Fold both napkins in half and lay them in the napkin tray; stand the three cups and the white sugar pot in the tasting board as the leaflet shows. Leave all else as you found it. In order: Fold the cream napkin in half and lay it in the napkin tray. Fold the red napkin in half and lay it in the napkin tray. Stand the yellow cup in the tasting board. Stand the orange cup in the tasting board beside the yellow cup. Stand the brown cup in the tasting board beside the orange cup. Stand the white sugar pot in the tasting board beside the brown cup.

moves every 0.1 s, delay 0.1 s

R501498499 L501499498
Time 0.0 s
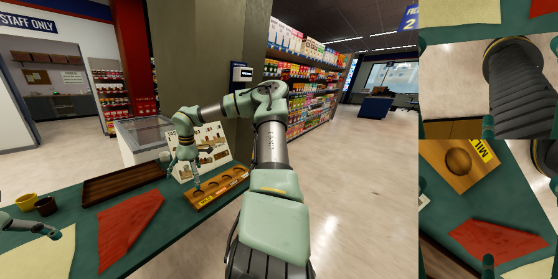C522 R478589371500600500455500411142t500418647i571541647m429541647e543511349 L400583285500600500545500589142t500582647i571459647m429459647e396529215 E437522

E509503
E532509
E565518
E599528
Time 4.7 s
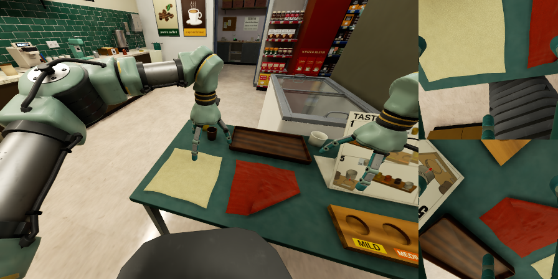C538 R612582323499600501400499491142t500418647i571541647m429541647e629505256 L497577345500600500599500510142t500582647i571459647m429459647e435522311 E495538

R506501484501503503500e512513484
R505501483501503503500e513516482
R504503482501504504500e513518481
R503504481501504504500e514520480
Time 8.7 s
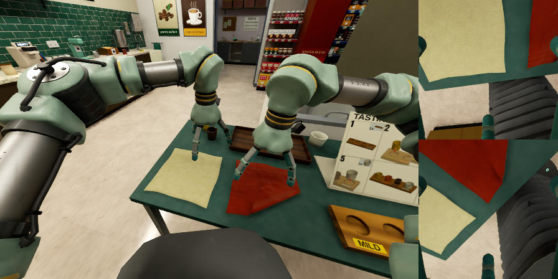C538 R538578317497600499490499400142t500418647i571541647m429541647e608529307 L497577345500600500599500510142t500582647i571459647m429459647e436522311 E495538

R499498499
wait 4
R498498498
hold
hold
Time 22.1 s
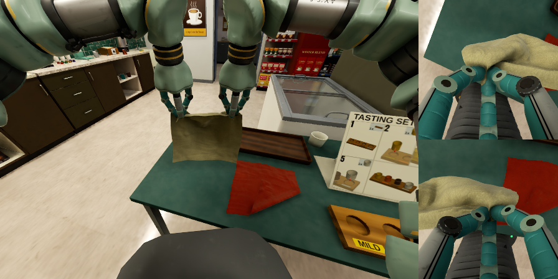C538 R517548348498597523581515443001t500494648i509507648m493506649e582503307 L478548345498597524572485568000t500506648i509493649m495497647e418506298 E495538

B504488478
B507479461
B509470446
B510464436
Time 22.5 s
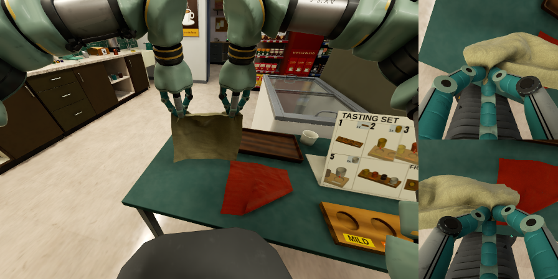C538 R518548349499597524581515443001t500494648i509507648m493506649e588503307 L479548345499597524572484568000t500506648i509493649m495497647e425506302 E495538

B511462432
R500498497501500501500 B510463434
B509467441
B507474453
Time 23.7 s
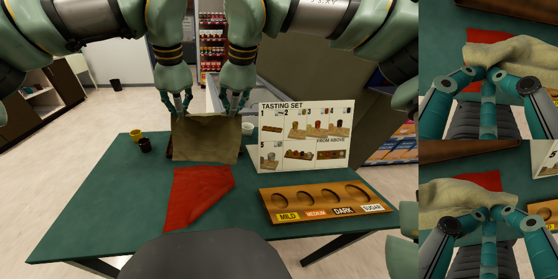C538 R517548349498597524581516443001t500494648i509507648m493506649e582503307 L478548345498597524572484568000t500506648i509493649m495497647e419506298 E495538

hold
hold
hold
R500499499
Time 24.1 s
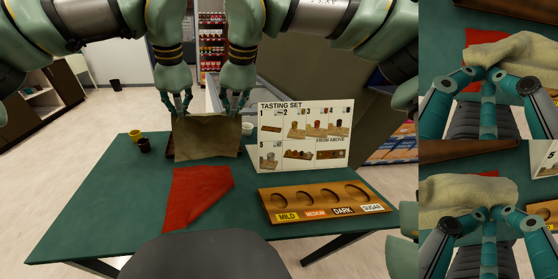C538 R517548348498597524581516443001t500494648i509507648m493506649e582503307 L478548345499597524572484568000t500506648i509493649m495497647e418506298 E495538

hold
hold
hold
hold
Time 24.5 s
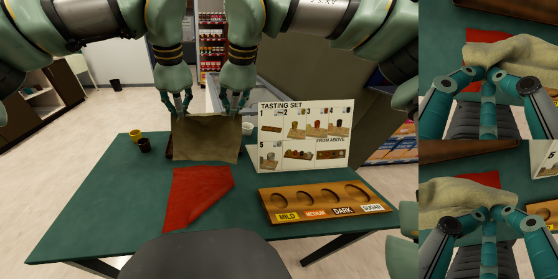C538 R517548349498597524581516443001t500494648i509507648m493506649e582503307 L478548345499597524572484568000t500506648i509493649m495497647e418506298 E495538

hold
hold
hold
hold
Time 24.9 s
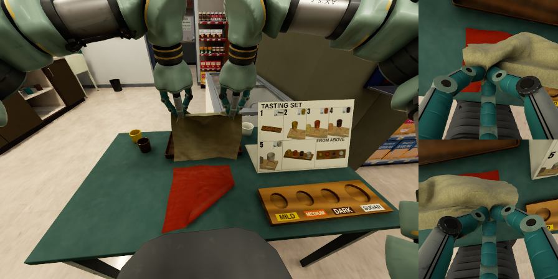C538 R517548349498597524581516443001t500494648i509507648m493506649e582503307 L478548345499597524572484568000t500506648i509493649m495497647e418506298 E495538

hold
hold
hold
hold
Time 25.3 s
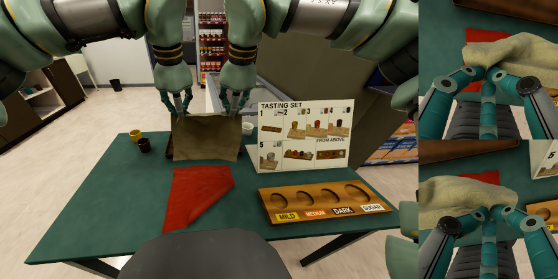C538 R517548349498597524581516443001t500494648i509507648m493506649e582503307 L478548345499597524572484568000t500506648i509493649m495497647e418506298 E495538

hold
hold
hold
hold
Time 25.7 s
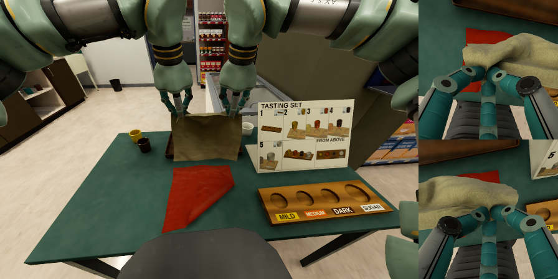C538 R517548349498597524581516443001t500494648i509507648m493506649e582503307 L478548345499597524572484568000t500506648i509493649m495497647e418506298 E495538

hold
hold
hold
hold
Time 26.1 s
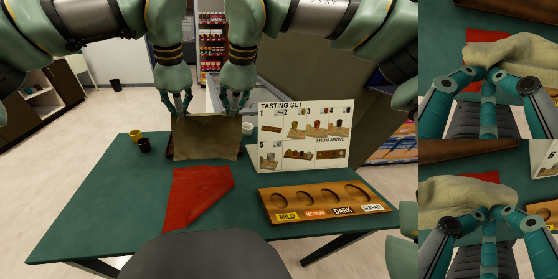C538 R517548349498597524581516443001t500494648i509507648m493506649e582503307 L478548345499597524572484568000t500506648i509493649m495497647e418506298 E495538

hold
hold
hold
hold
R499504508502500500500 L500504508502500500500
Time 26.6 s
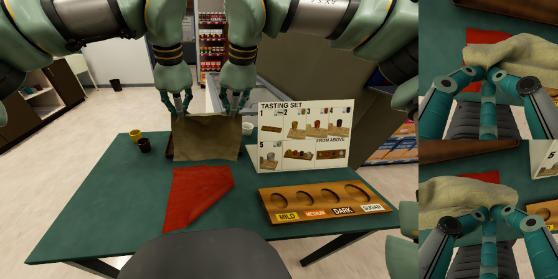C538 R517548349498597524581516443001t500494648i509507648m493506649e582503307 L478548345499597524572484568000t500506648i509493649m495497647e418506298 E495538

R498510518503500500500 L499511519503500500500
R498519532506500500500 L499519534506500501500
R497525544508500500500 L498526546507500501500
R497529551509500500500 L497529553509500501500
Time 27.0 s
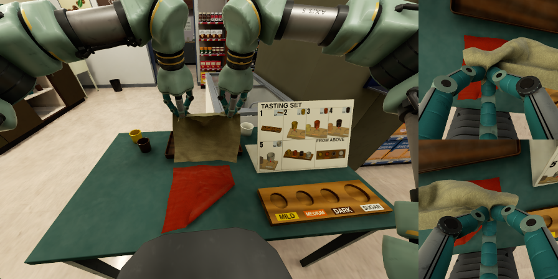C538 R516553357498596528581518444001t500494648i509507648m493506649e581506310 L478553354498596528572482567000t500506648i509493649m495497647e420509301 E495538

R497530554509500500500 L497532556509500501500
R497531554509500500500 L497532555509500500500
R497531552509500501500 L497532553509500500500
R497532549509500501500 L496532549509500500500
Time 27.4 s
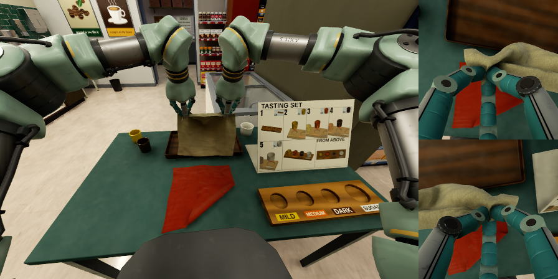C538 R515562372498593536581523446001t500494648i509507648m493506649e578512314 L477562369497593536572477566000t500506648i509493649m495497647e422515305 E495538

R497534546509500501500 L497534546509500501500
R497535543509500500500 L497535543509500501500
R497536541508500500500 L497536541508500501500
R498536539508500500500 L497536539508500500500
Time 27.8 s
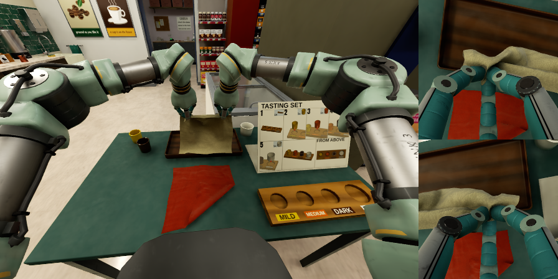C538 R514572387497590544581528448001t500494648i509507648m493506649e574521319 L476572384497590544572472563000t500506648i509493649m495497647e426524309 E495538

R497536538508500501500 L497536538508500500500
R498535537508500501500 L497535537508500500500
R498534536507500501500 L498534536507500501500
R498532535507500500500 L497532535507500501500
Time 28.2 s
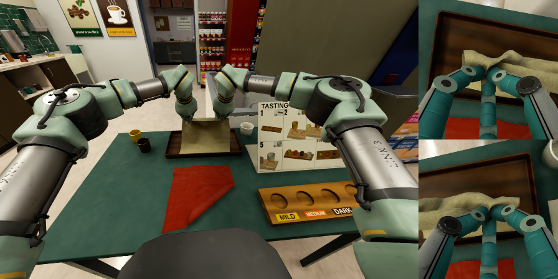C538 R513585401496586551580533450001t500494648i509507648m493506649e569533324 L475585398496586551572467561000t500506648i509493649m495497647e431536314 E495538

R498529533507500500500 L498530533507500501500
R498525531507500500500 L497525531507500500500
R498521528506500500500 L498521528506500500500
R499517520503500500500 L498516520503500500500
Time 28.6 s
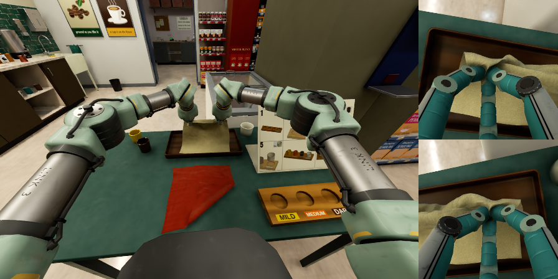C538 R512593410496583556580536453001t500494648i509507648m493506649e565539326 L474593407496583556572464559000t500506648i509493649m495497647e435543316 E495538

R499514510499500500500 L499514509499500500500
R501513493494500500500 L499513493494500500500
R502513479489500500500 L500514478489500499500
R503517470486500499500 L499517469486500499500
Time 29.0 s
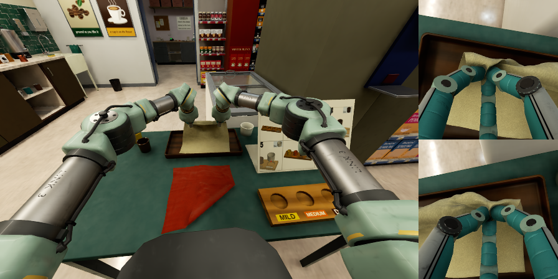C538 R512599412496584553580534451001t500494648i509507648m493506649e561544327 L474599409496585553572466560000t500506648i509493649m495497647e440548316 E495538

R503520467485500499500 L499520466485500499500
R504524468484500499500 L499524468484500499500
R504527471484500499500 L499527470484500499500
R505528475485500499500 L497527474485500499500
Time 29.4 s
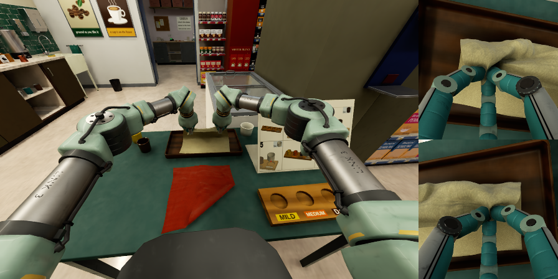C538 R514606402497592539581525447001t500494648i509507648m493506649e563545327 L474606400497592539572475565000t500506648i509493649m495497647e438549317 E495538

R506526478486500499500 L497526477486500499500
R506523482488500499500 L495524481488500499500
R507521484488500499500m515490490 L494521484489500499500
R507519487490500499500 L494519486490500500500
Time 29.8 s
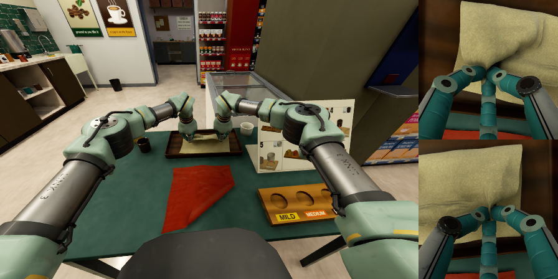C538 R515613397498596527581518444001t500494649i508507648m493505649e563547327 L474614394498596527572482567000t500506648i509493649m494497647e438551317 E495538

R507516490491500499500 L493516488491500500500t500487493
R507510493 L494511492
hold
R505501498499501499500
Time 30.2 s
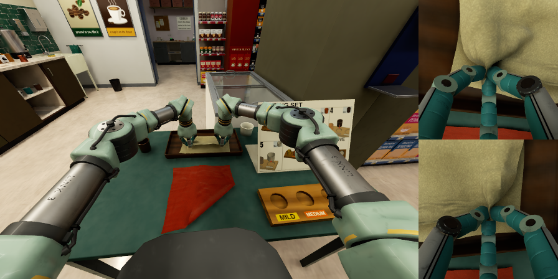C538 R516619393498598518581512443001t500493649i508506648m493504649e561551328 L473619390500598518572488568000t500507648i509494649m494498647e441554317 E495538

L495499498
hold
hold
hold
L495498499500499501500t500487493i485510490
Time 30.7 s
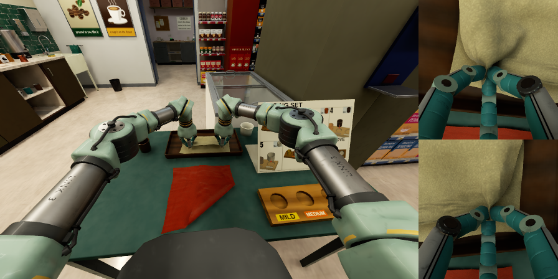C538 R516619393498598517581512443001t500493649i508506648m493504649e561551328 L473619390500598517572488568000t500507648i509494649m495498647e441555317 E495538

R504497500t500507495i492494494m508495493 L494496499t500494495i491506493m506502495
R504494500t500493497i504501497m496502497 L495494499t500507498i503499497m494495499
R504490500t500486498i512505499m487508498 L495490499t500512499i511494498m486490500
R502485499t500485498i514507500m485509500 L496485499t500515499i512493499m484489501
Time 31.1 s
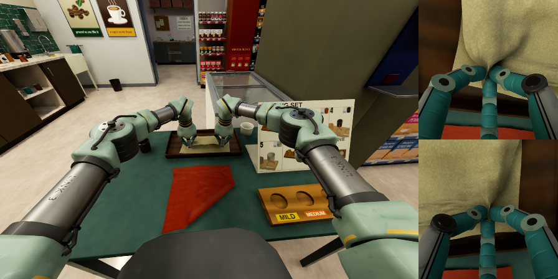C538 R517618394499598517581511442009t500487647i511507645m490505646e561550328 L472618390499599517572489569009t500514647i511493646m490495646e441554317 E495538

R499480498m488507501 L499480498m488492501
R499473498t500495500m495503501 L500473498i505498500m495497500
R499468497i501501500 L500469497t500501500
R496469492500503500500 L498469494500503500500
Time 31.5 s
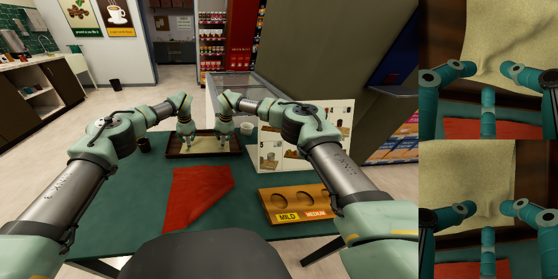C538 R517613394499598518581511442032t500476646i521512646m479512647e561548327 L472613391499598517572489569032t500525646i521488646m479488647e441551317 E495538

R491473484499507501500 L497472491499507500500
R483481472499513501500 L494481486499513501500
R475488461498518502500 L492488481498518502500
R470494452498522502500 L490494477498522502500
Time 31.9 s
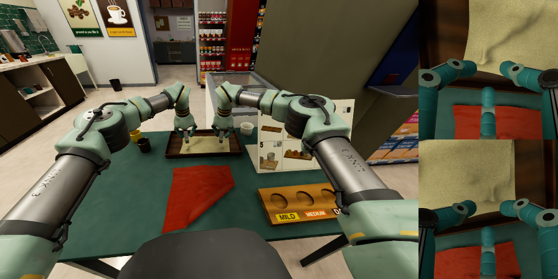C538 R513605387500599517574511434032t500476647i521512646m479512647e562541327 L471605388500599516579490561032t500524647i521488646m479488646e436545316 E495538

R467496447497525503500 L490497475497524502500e474498496
R466497445497526503500 L489498474497526502500e474500496
R465498444497526503500 L490499474497526502500e475501495
R465499444497526502500 L489498474497526502500
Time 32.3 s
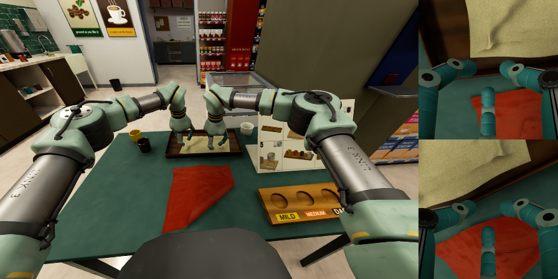C538 R503604371501599514554511417032t500476647i521512646m479512647e563539326 L468604380501599514592494538032t500524647i521488646m479488646e426543314 E495538

R465499444497526502500 L490498474497526502500
R465499444497527503500 L490498474497526503500
R466500444497527503500e480510503 L490499474497526503500
R466499444497527503500 L490499475497526503500
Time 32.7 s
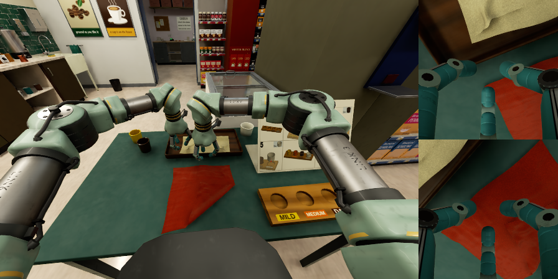C538 R494604356502599511532510406032t500476647i521512646m479512647e560539327 L465604374502599511599497515032t500524647i521488646m479488646e420543312 E495538

R466499444497526503500 L490499475497526502500
R466499445497526503500 L490499475497526502500
R466499444497526503500 L490499474497526502500
R465499445497527503500 L490499474497526503500
